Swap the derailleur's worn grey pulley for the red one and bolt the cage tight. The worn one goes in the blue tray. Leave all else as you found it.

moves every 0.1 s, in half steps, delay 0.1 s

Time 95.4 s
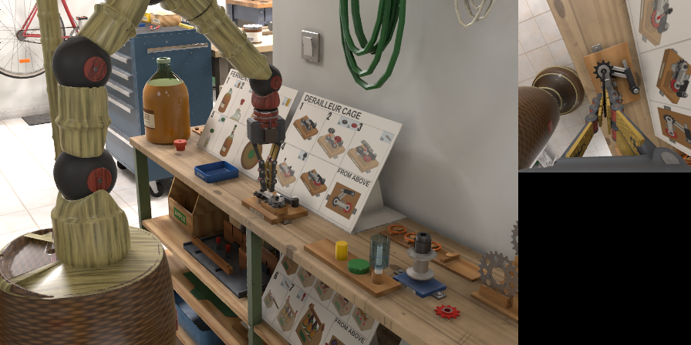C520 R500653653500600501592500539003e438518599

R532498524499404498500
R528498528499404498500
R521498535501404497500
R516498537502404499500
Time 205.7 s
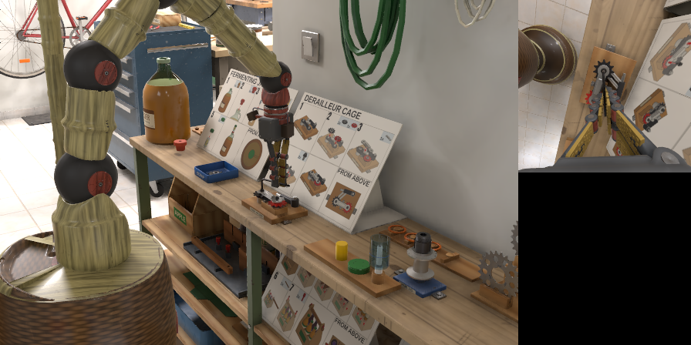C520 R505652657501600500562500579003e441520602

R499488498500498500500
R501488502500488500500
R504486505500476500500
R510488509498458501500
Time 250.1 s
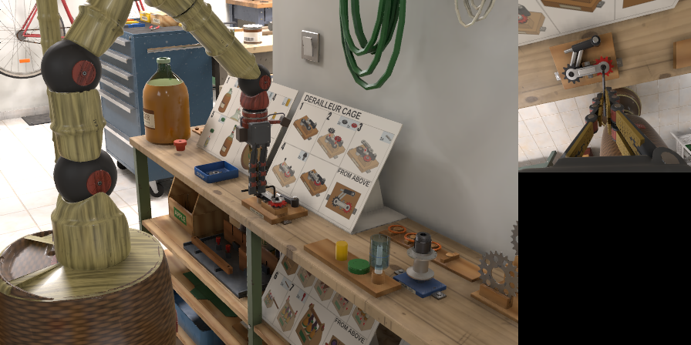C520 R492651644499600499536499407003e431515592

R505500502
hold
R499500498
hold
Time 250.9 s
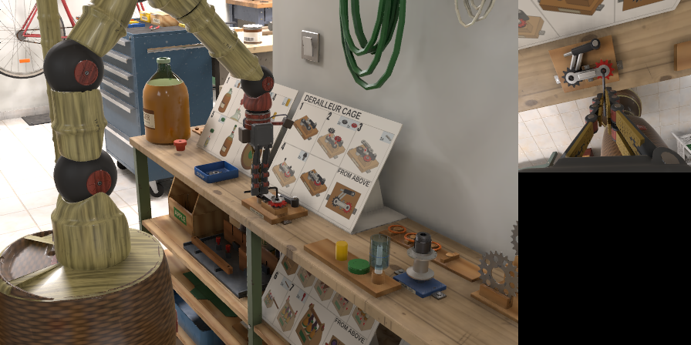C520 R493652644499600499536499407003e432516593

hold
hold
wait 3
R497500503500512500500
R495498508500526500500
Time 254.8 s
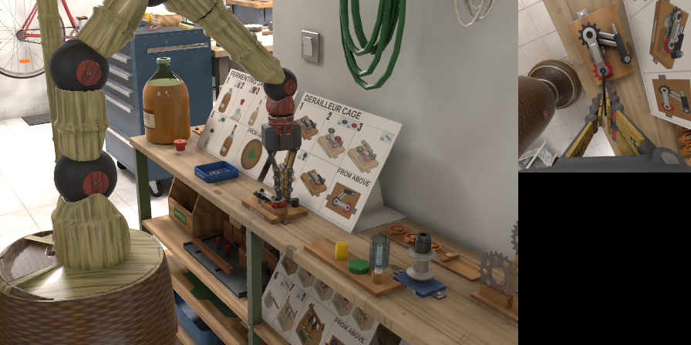C520 R508652636501600499598499519003e438518592

R495500498
hold
hold
R500500500500494500500
R504500500500484500500
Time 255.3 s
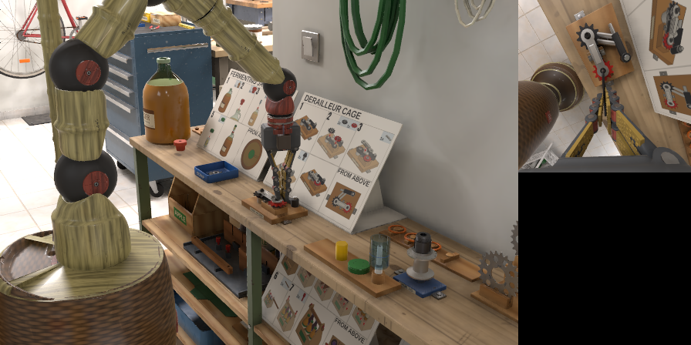C520 R508652636501600499599499517003e438518592

R507500502500478500500
R509500501500476500500
R504496500500484500500
R502490499500492500500
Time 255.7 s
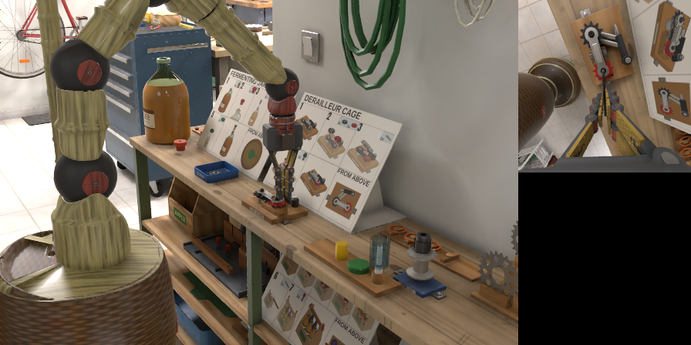C520 R509653637500600500595500531003e440518593

R499488498
R499488498
R502492499502488499500
R507494502500476500500
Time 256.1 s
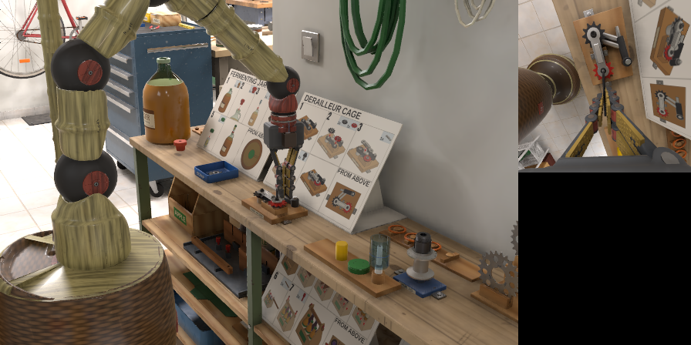C520 R509651637501600499595500532003e439518592

R515496507500460500500
R520498514500444500500
R525498523500424500500
R526496529500410500500
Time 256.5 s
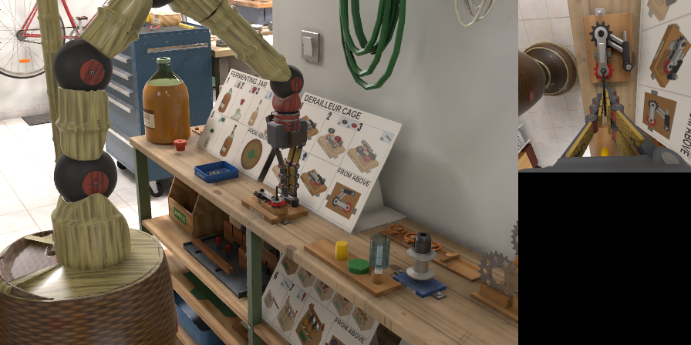C520 R513651639501600500580500560003e442519594

R522496537500402500500
R515496541500398500500
R509496546500396500500
R500496547500394500500
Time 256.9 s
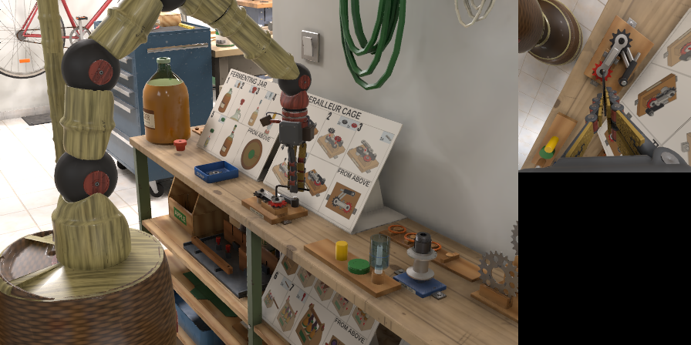C520 R517651647501600500524500597003e446522599

R494496547500394500500
R485498546500394500500
R477496543500396500500
R469498537501396502500
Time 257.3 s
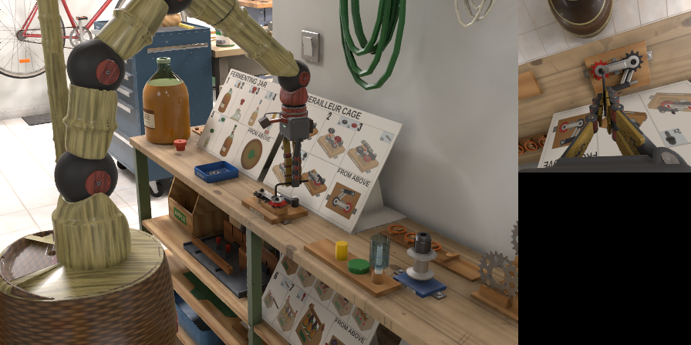C520 R516651657501600500452500588003e446523603

R462496531501396502500
R458496526501396502500
R456496519500398500500
R455498510500402500500
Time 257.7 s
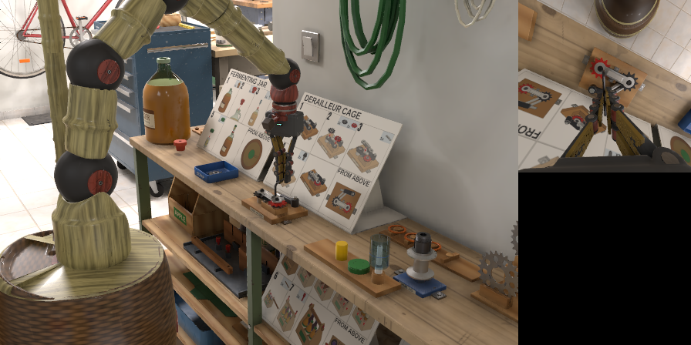C520 R509651663500600500406500535003e443522605

R461496504501414502500
R468496499501430502500
R477496496501448502500
R483496496500464500500
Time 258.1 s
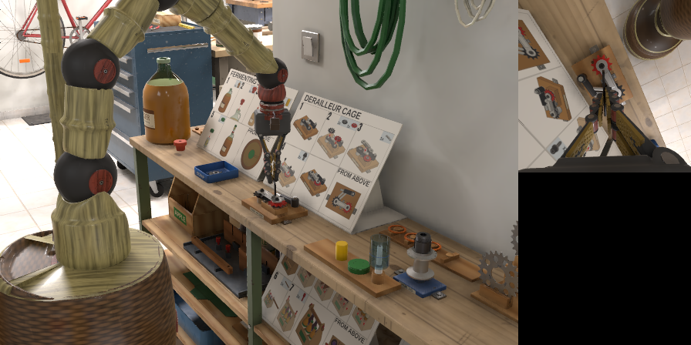C520 R501651664499600501402500480003e440521604

R490496495500482500500
hold
hold
R499496498
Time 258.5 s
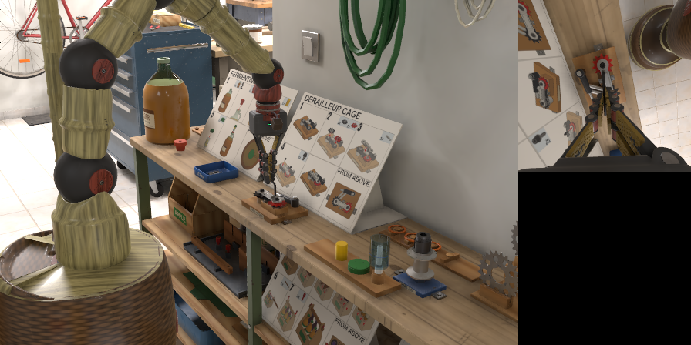C520 R500651664499600501405500468003e439521604

R499496498500500500500
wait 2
R500496496
R501498491500498500500
R502498489
R501498487500498500500
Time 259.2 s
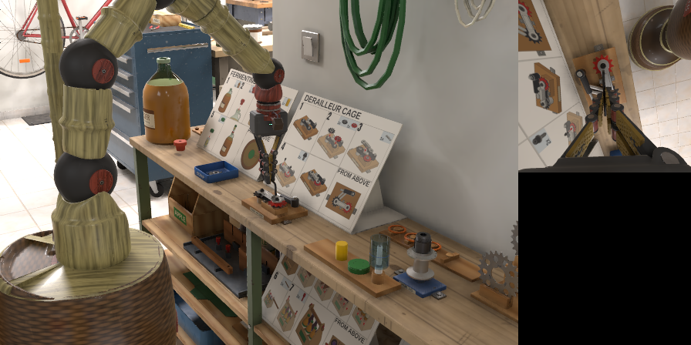C520 R500651663499600500405499467003e439521603

R502498489500498500500
R501498491
R500498496
R499498496
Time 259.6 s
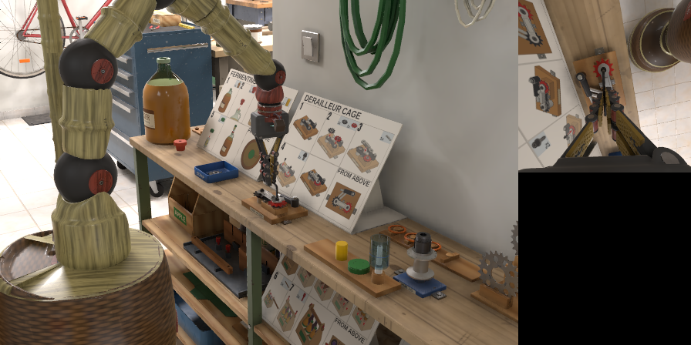C520 R501652662499600500406499466003e439521603

R499500496
hold
R499500498
hold
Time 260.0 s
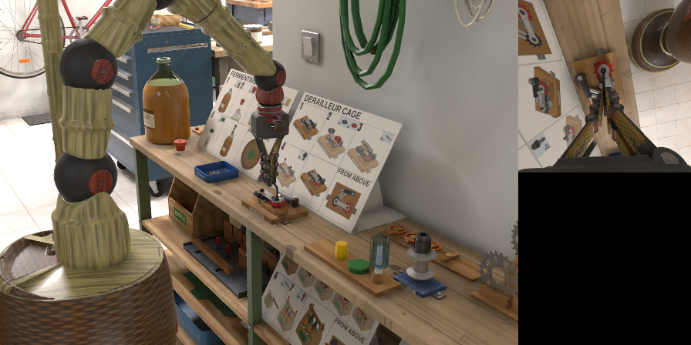C520 R501652661499600500406499467003e440521603

R499502498
hold
hold
hold
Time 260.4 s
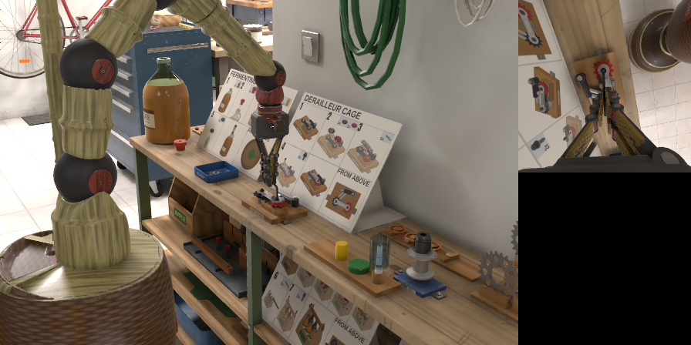C520 R501653662499600500406499467003e440521603

hold
hold
R502496499500510500500
R509496501500524500500
R516496503502540499500
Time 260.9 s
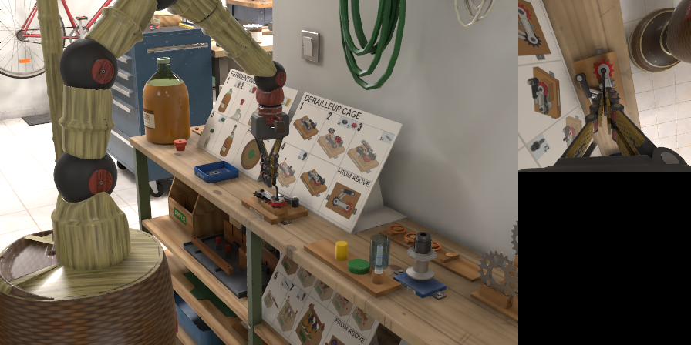C520 R501653662499600500404499471003e440521604

R522496501501550497500
R523496500501556497500
R527498498499562498500
R528498496499564498500
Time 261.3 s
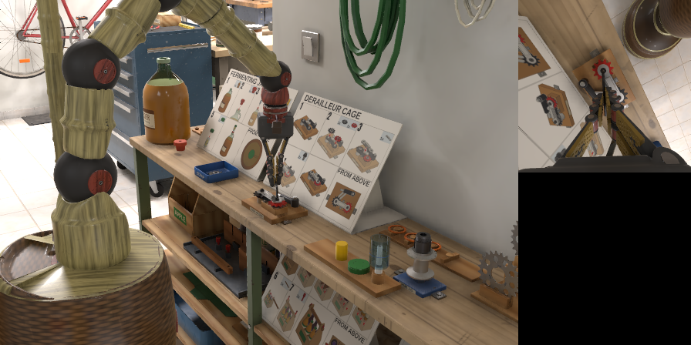C520 R505653662499600501400499503003e443522604

R529498491499566498500
R528498490499566496500
R527498486499566496500
R526498484499566496500
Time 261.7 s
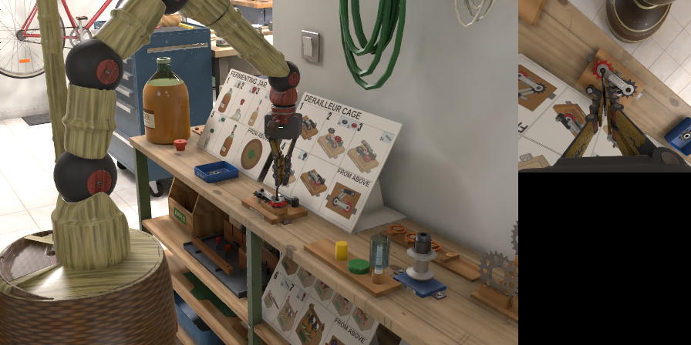C520 R510653661499600501409499542004e445523604

R525498480499566498500
R522498479499566498500
R521498475499566498500
R518498474497568499500
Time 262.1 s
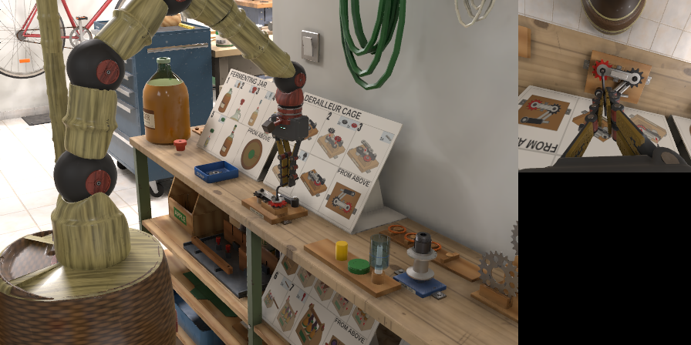C520 R515652658500600502433499574004e447524603

R517498470497568499500
R514498469497568499500
R511498466497568499500
R508498465497570499500
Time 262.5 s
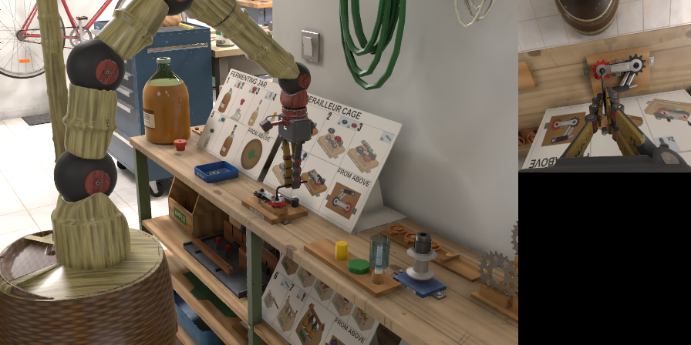C520 R517652654500600502467499595004e448523601

R504498464497570499500
R501498461498570501500
R496498461498570501500
R494498460498570501500
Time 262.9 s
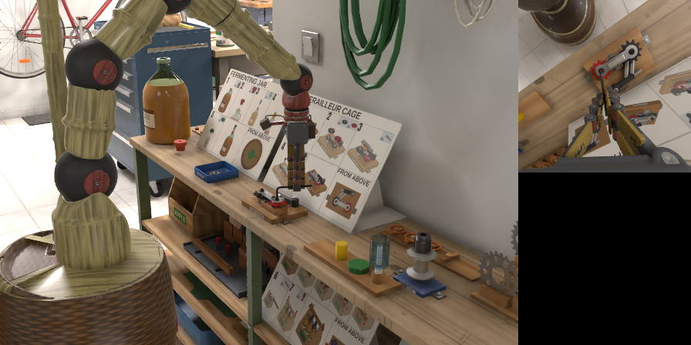C520 R518652649501600502508498600005e447522598

R490498461498570501500
R485500461496570501500
R481500460496570501500
R476500460496570501500
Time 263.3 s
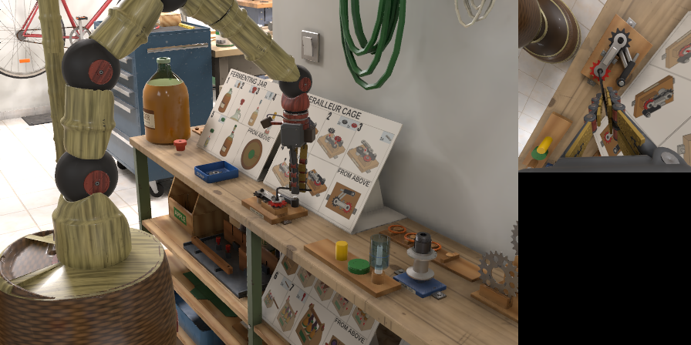C520 R517652645502600502546498589007e444521596

R473500463497570503500
R473500467497560503500
R474500471495546504500
R478500476495530504500
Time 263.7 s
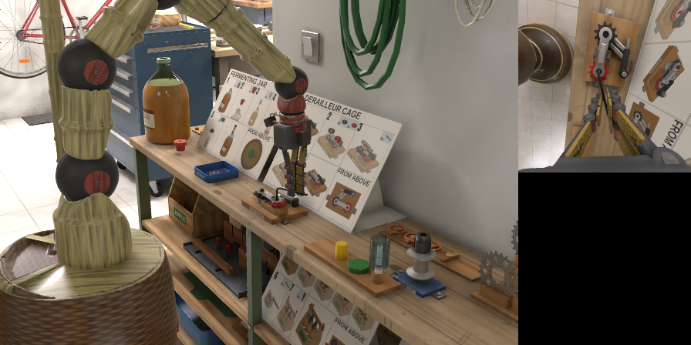C520 R515652641503600502575496566008e442519594

hold
hold
hold
hold
R489500487496498506500
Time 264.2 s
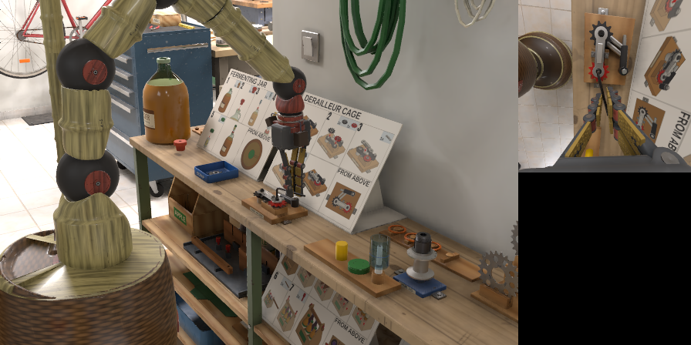C520 R515652641503600502578497562008e441519593

R492500490495482504500
R497500497495474504500
R501500502497472503500
R505498507499472503500
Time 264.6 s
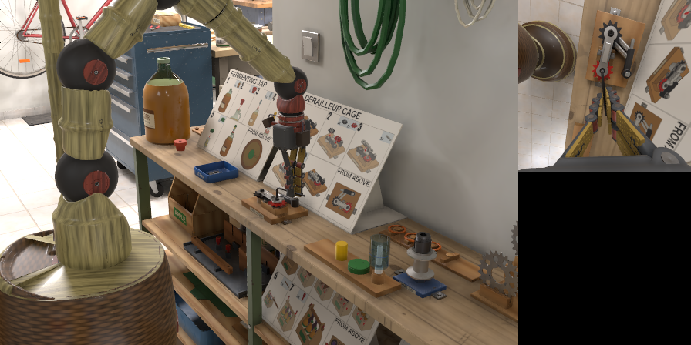C520 R515652641501600500565499576003e443520595

R508498510498470501500
R505498507498480501500
R501498504500490500518
hold
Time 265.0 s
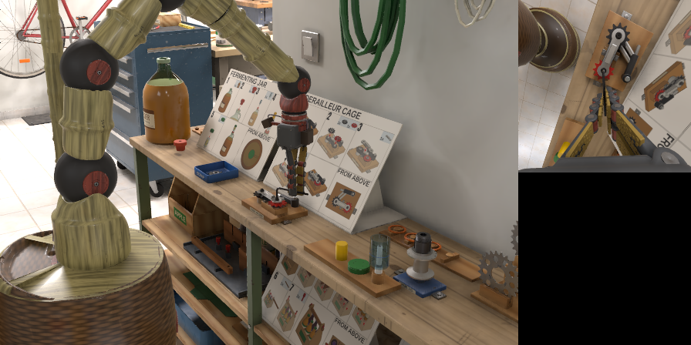C520 R516653642500600499553500585003e445521596

R499498498
hold
hold
hold
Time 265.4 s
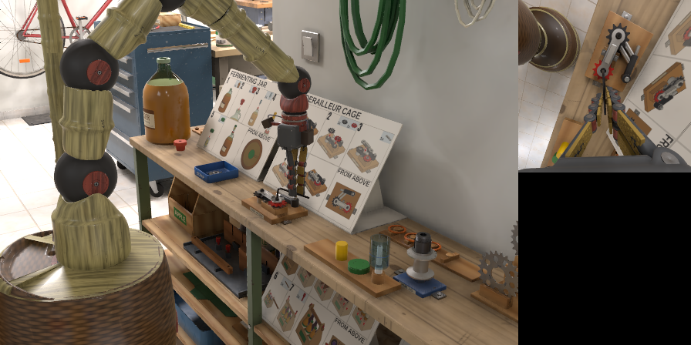C520 R516653643501600500553500585014e445521596

hold
hold
R499496498502500499500
R499498498508500499500
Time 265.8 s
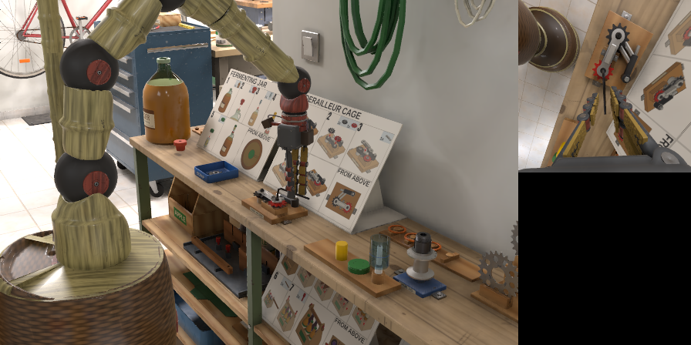C520 R516653643501600500553499585024e445521596

R500500496514500497500
R503502490526502495500
R505502490536502493500
R506504487543502490500
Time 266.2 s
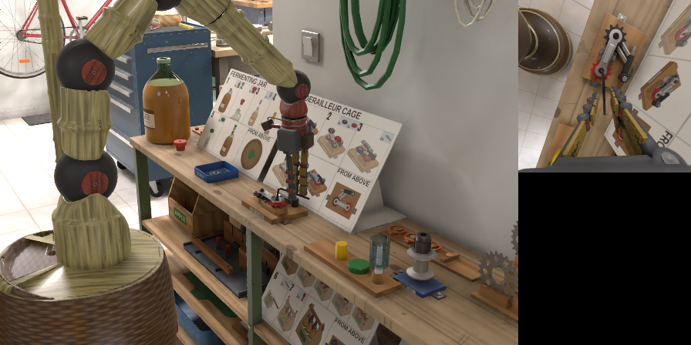C520 R517654642504599516554485583024e443520591

R507504489545502490500
R507504489546504485500
R507500489544504480500
R505500490542506476500
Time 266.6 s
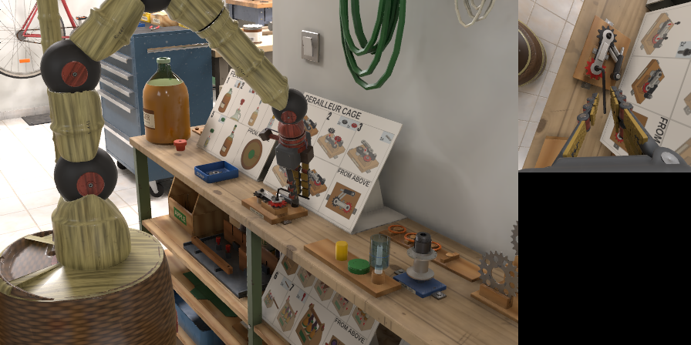C520 R519655640514589544553456573024e439521582

R503498490542506474500
R503498490542506474500
R505498490542506474500
R505500492542506474500
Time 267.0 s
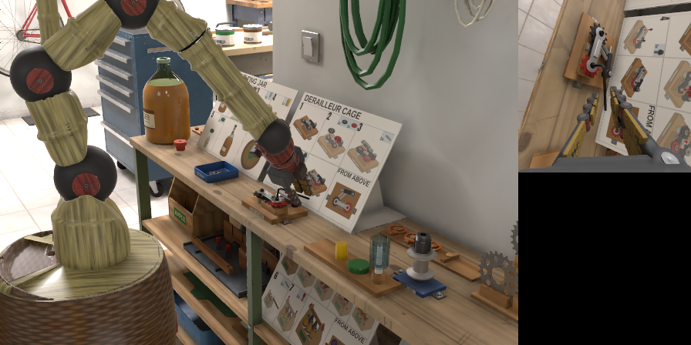C520 R520655638530570565545429554024e431530576

R506500493542506474500
R504500494542506474500
R504500492542506474500e526558490
R504502492542506474500e555550494
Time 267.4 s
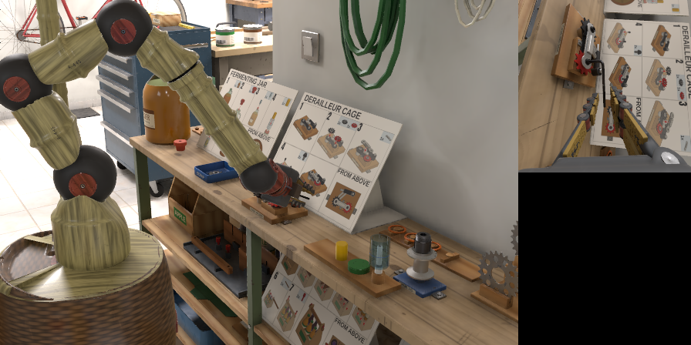C520 R521656637542543580533411531024e430542573

R506500493543506473500e578550499
R506500493542506474500e589554499
R505500492538506477500e590556501
R502498493530506483500e573550503
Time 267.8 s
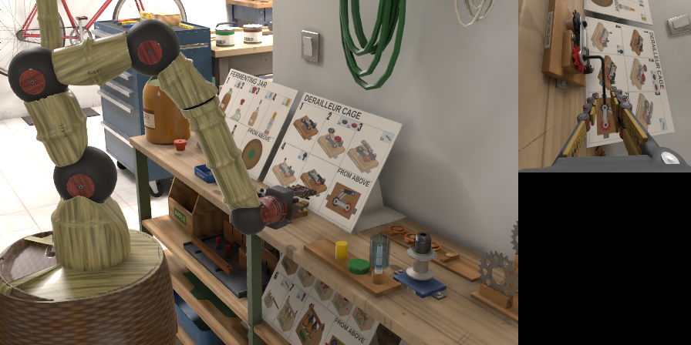C520 R523657635551513585518402505024e446552573

R499500496523504487500
R497496499
hold
hold
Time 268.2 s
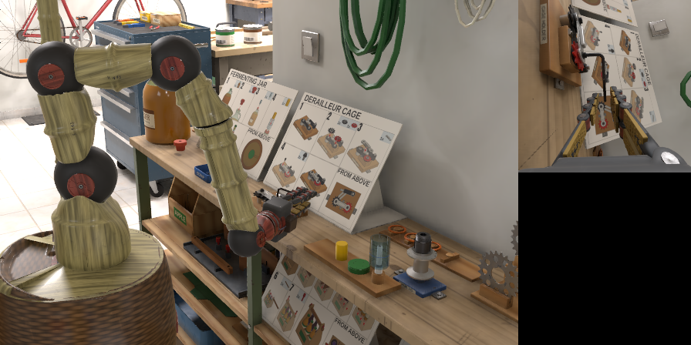C520 R523657635553502585513401495024e452557573

hold
R499496498
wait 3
R497498499500500500476
hold
hold
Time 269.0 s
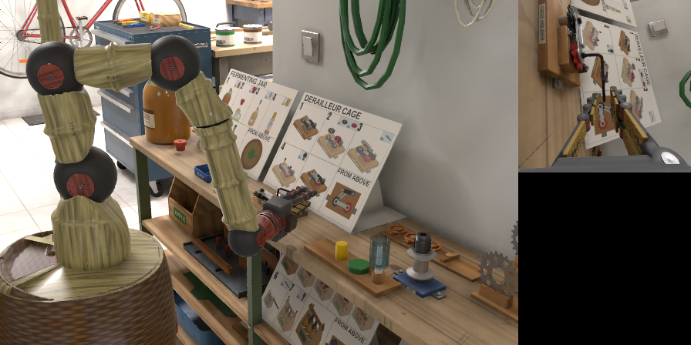C520 R523657635553502585513401495024e452557573

hold
hold
hold
hold
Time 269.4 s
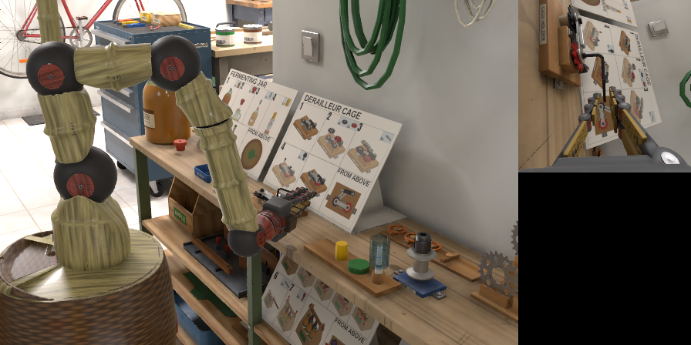C520 R523657635553502585513401495013e452557573

hold
hold
hold
hold
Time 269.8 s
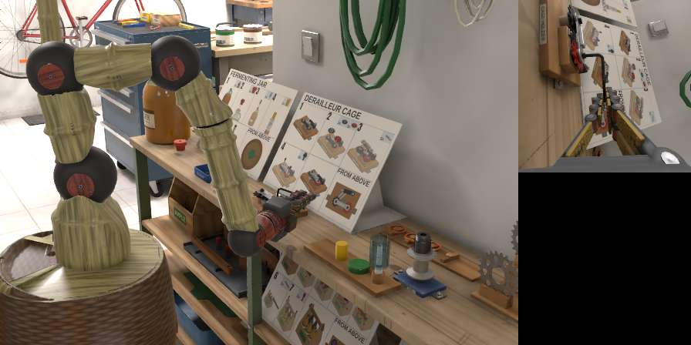C520 R523657635553502585513401495004e452557573

hold
R499496498501500497500
R497490499497500493500
R497486499493500488500
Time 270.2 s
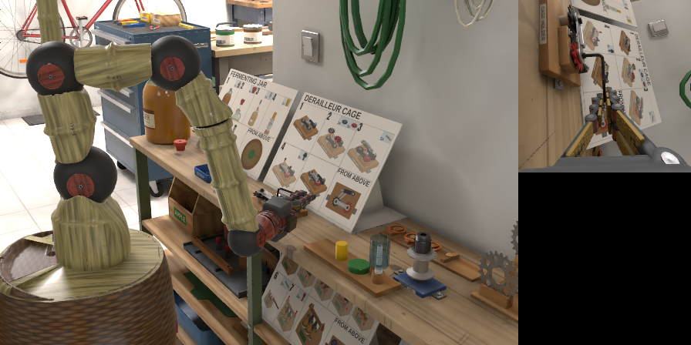C520 R523657635553502585512401495004e452557573

R496482500490500485500
R496482500490500485500
R496480500
R497476499499500496500
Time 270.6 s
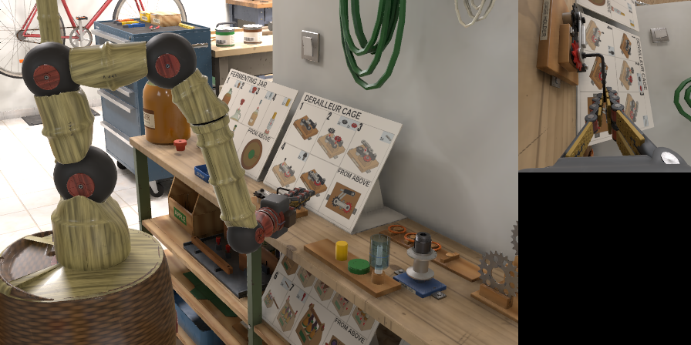C520 R523655635553502585502400502004e448555573

R499466498
R499456498
R497456499
R497464499
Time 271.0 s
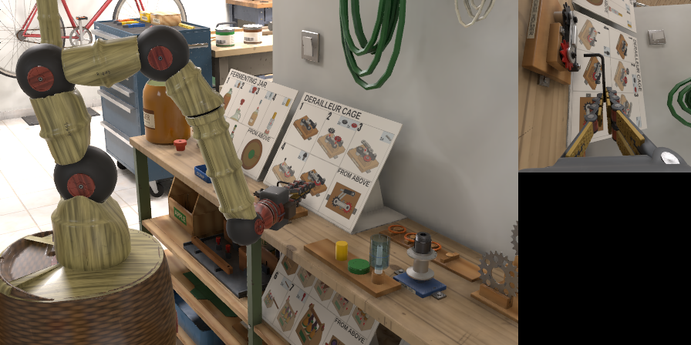C520 R523648635553502585501400502004e444550573

R499478498
hold
hold
R497496499
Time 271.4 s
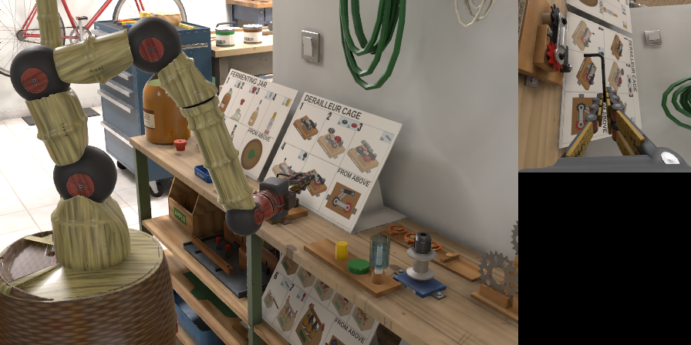C520 R523645635553502585501400502004e443548573

hold
hold
hold
R499480498499498496500
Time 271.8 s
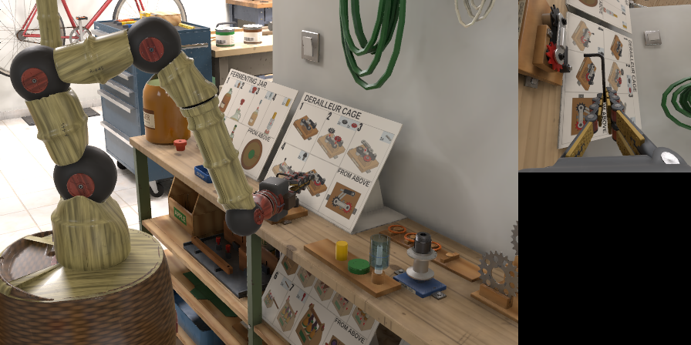C520 R522645635553502585501400501004e443548573

R497462499497494491500
R494444502487484483500
R489440506478474476500
R490438508472468470500
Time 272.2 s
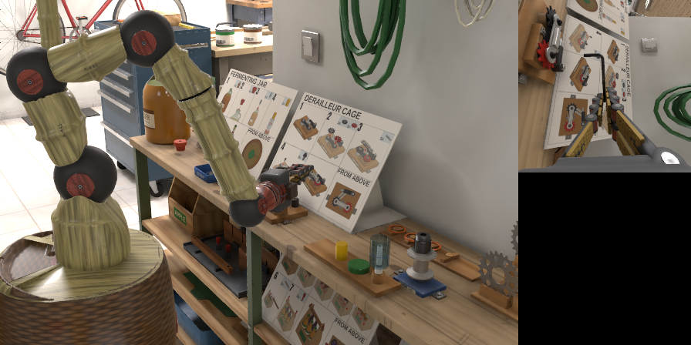C520 R522636636545504589490401509004e438543571

R488440509467466468500
R486444509465466468500
R485446512464468466500
R486450514466470466500
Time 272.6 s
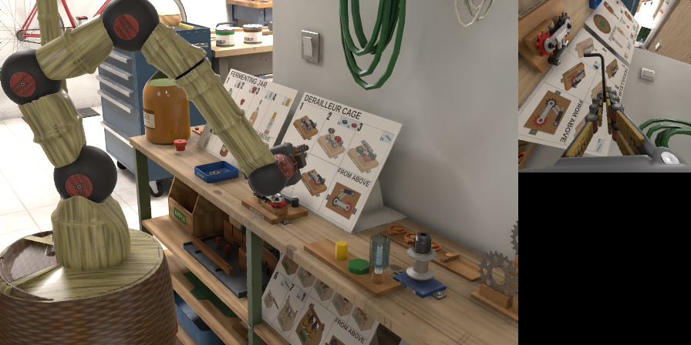C520 R519625639526518595465410526004e431535570

R486452514466470466500
R485454512464470466500
R484456514464470466500
R484456514465472464500
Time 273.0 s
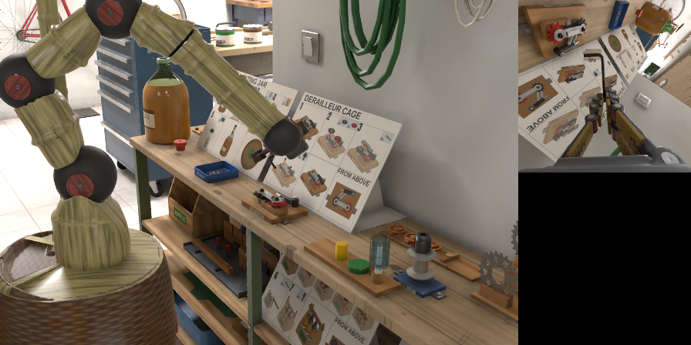C520 R516617642513536592439429536004e424529571

R484456514465472464500
R482456515465472464500
R483458517467474463500
R483460517467474463500
